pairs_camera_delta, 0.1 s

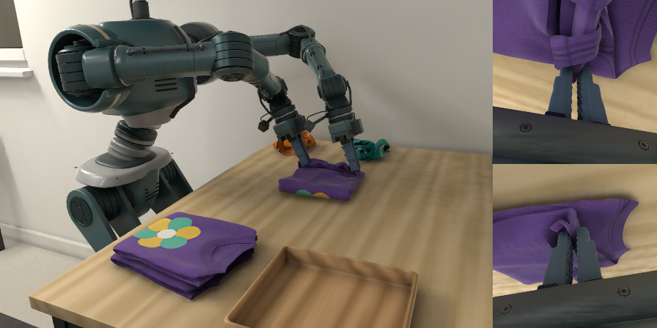R 160 -10 1156, 42 91 5, 44 -25 86, 7. L 281 4 1103, 29 96 4, 44 -17 88, 7. Base. Camera 1203, -4 -95 -31

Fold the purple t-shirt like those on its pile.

R: position x=+0 y=-1 z=-1 grip=+1 | L: position x=+0 y=-1 z=+0 grip=+1 | base forward=+0 left=+0 turn_left=+0.0
